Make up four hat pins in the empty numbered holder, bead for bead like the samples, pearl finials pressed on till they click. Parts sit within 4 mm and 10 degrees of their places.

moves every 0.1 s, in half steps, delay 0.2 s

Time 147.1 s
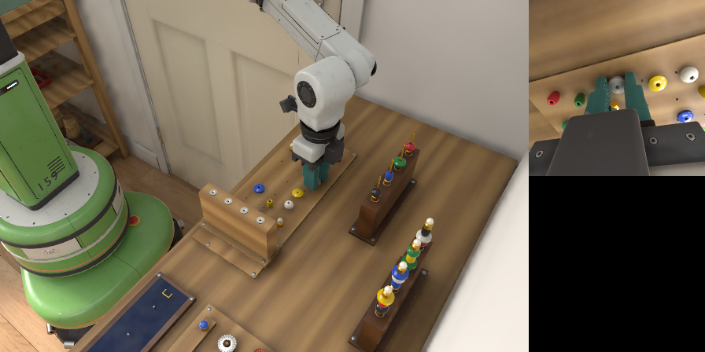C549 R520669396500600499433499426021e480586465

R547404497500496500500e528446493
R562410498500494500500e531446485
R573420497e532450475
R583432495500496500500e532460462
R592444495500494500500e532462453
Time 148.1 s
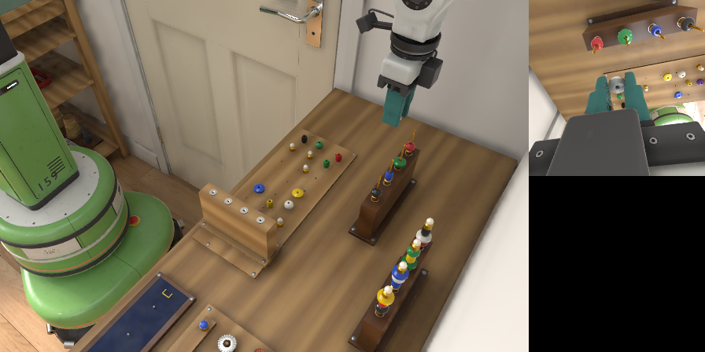C549 R554629395499600500439499421021e495563451

hold
hold
hold
R500516500
R500530500
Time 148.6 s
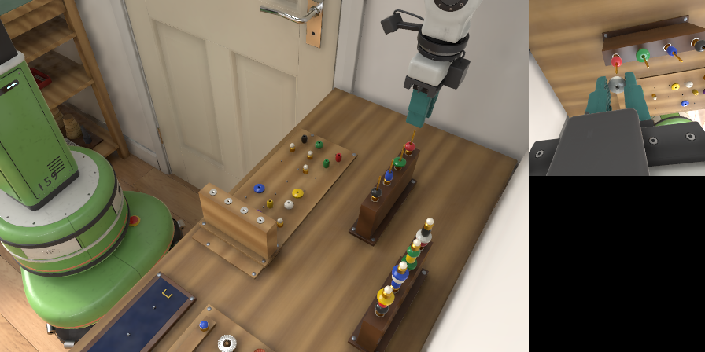C549 R562630395500600500440500420021e497562445

R500532500
R500526500
R500528500
R499534499
R499536499
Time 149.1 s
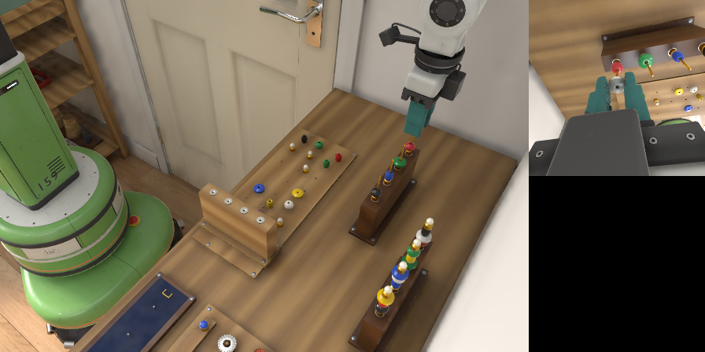C549 R562636395499600500440500420021e497566443

R500532500
R500520500
hold
hold
hold
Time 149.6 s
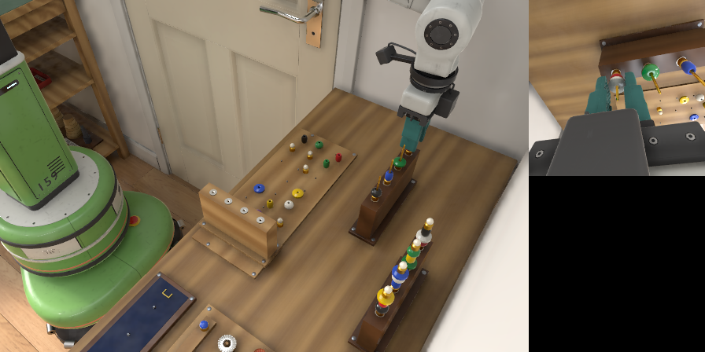C549 R562644395499600500440500420021e496570441

R499500501500500500510
R499500501500500500508
hold
hold
R500496500
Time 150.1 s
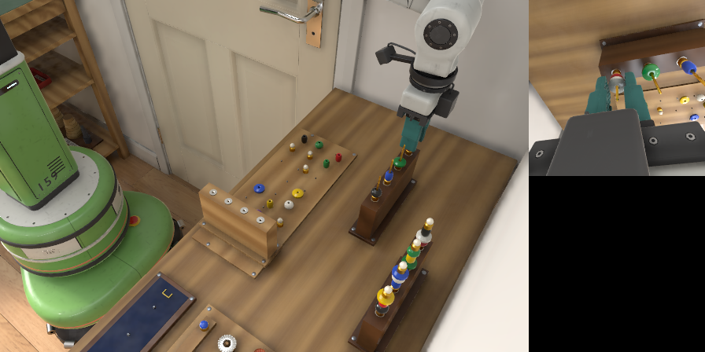C549 R562644395500600500440500420021e496570441

R500476500
R499452499e503472514
R486426498e503460530
R467416494e497462541
R436436487e488476554
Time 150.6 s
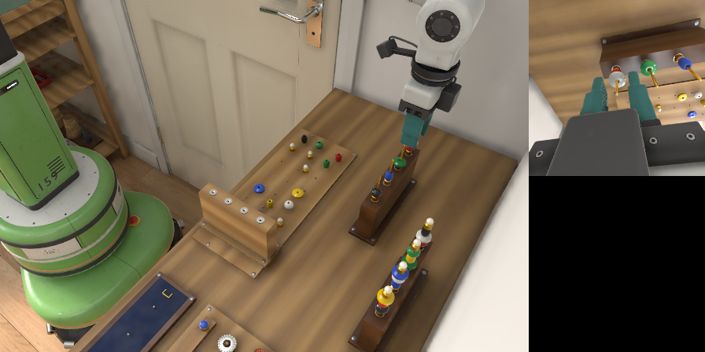C549 R562640395500600500440500420029e496568443

R406468481e481494559
R392498479e477512555
R392514479e478520545
R394530479e477528536
R394538479e480532525
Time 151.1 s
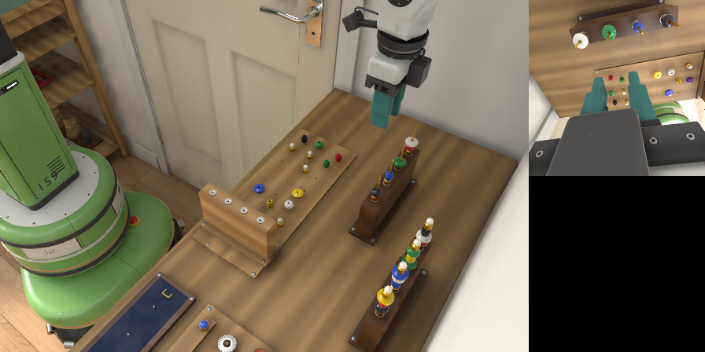C549 R544627391500600500440500420029e493563456

R397546479e480536519
R403554481e481540512
R410564482e480546506
R417570483e479548505
R427578485e479550499
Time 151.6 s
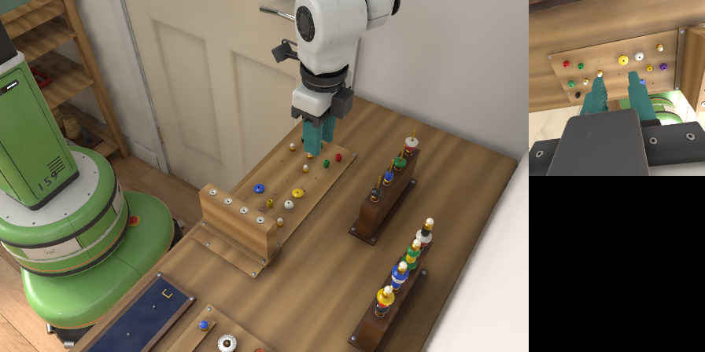C549 R517638386500600500440500420029e488572463

R439582487500500500500e479552494
R459572492e481544494
R476552497e487528496
R490526499e494512497
R496508499
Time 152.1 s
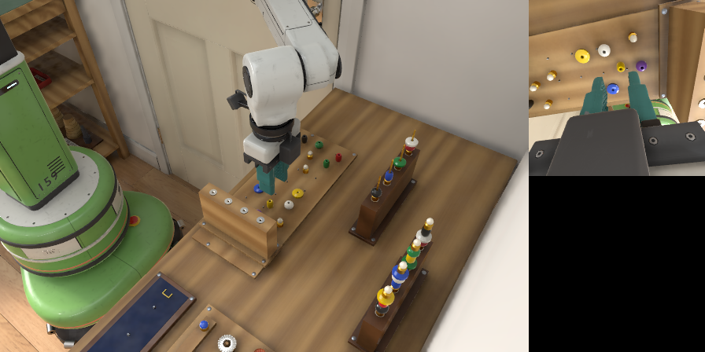C549 R499659382500600500440500420029e482586462

hold
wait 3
R501498501
hold
hold
hold
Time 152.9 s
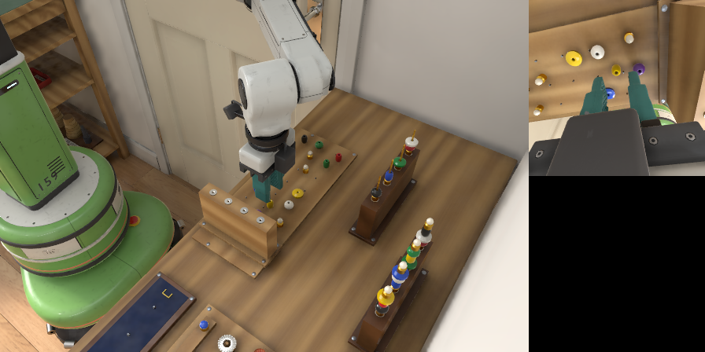C549 R498661382500600500440500420029e482586461

R500516500500500500489
R500534500
R500540500
R499534501
R497526500
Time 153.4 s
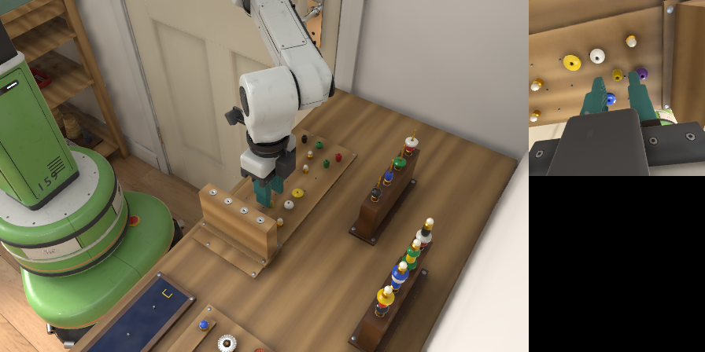C549 R498666382500600500440500420029e481588461

R500518500
hold
hold
hold
hold
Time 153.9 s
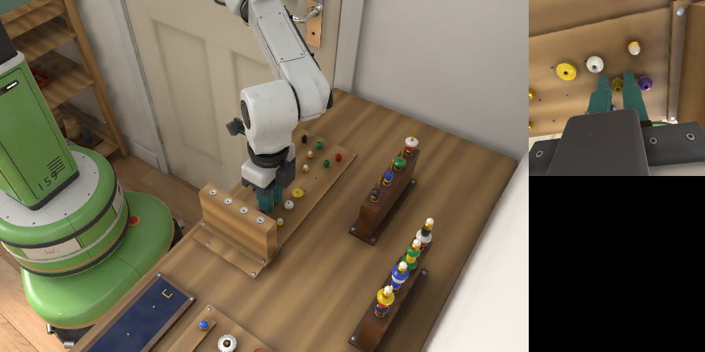C549 R498671382500600500440500420018e479591460

R500500500500500500482
hold
hold
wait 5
R499476499
R500450500e513474509
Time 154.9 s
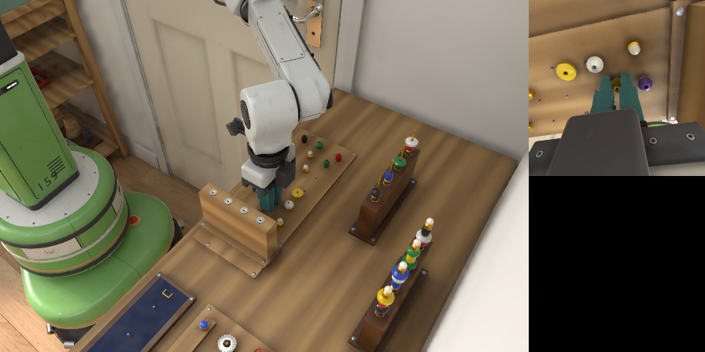C549 R498671382500600500440500420012e479591460

R511424502e519458512
R526408502e522452509
R545404501e524448506
R561412505e525448499
R577422505e525448496
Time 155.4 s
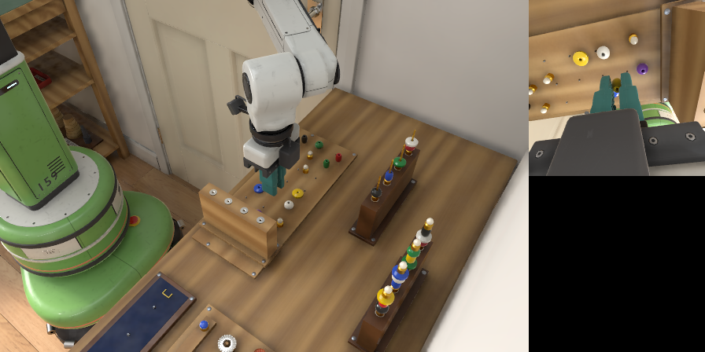C549 R500656382500600500440500420012e483583462

R585432505
R592442506
R598452506
R602462507
R604470506
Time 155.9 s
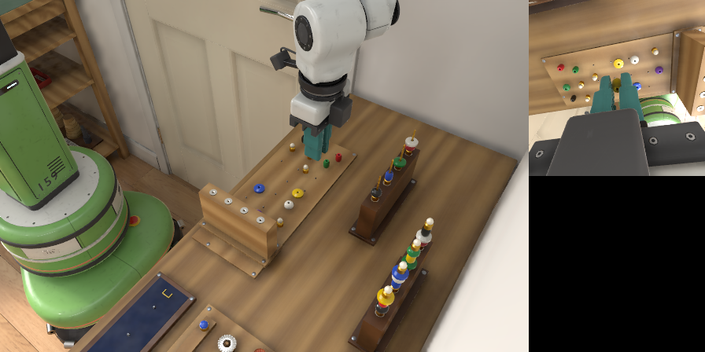C549 R521636384500600500440500420012e489571460

R605482507e524476454
R601494506e521478451
R581502507
R555508505
R528508502
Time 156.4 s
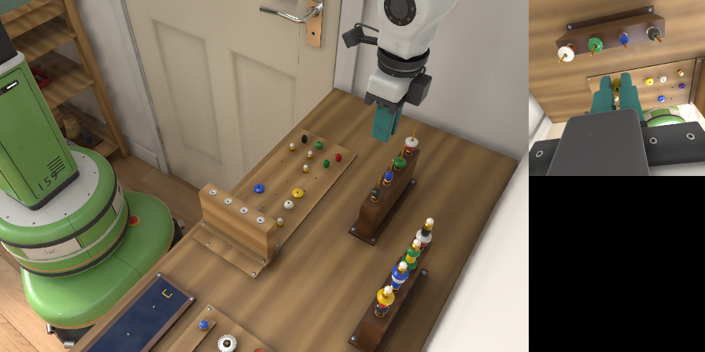C549 R548630385499600500440499420012e496564448

hold
R500500500
hold
R500502500
R500514500
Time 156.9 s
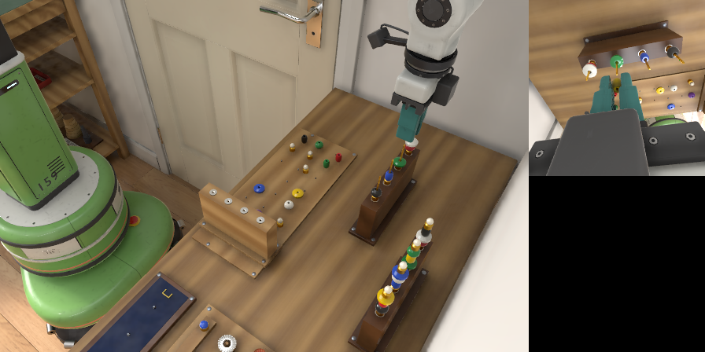C549 R556631386500600500440500420012e497564443

R500528500
R500536500
R500538500
R499544501
R499546501
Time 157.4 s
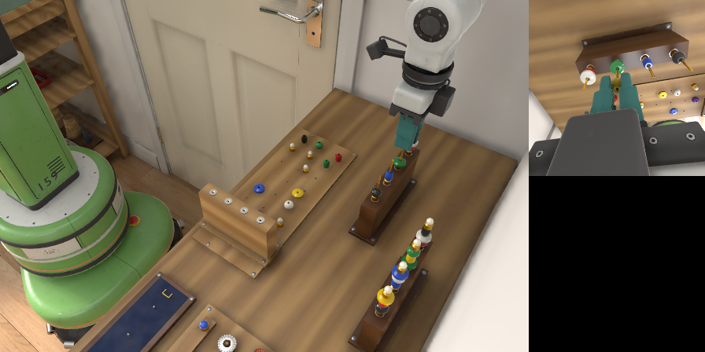C549 R556637386500600500440500420012e497566442

R499530499
hold
R500500500
hold
R500498500500500500515
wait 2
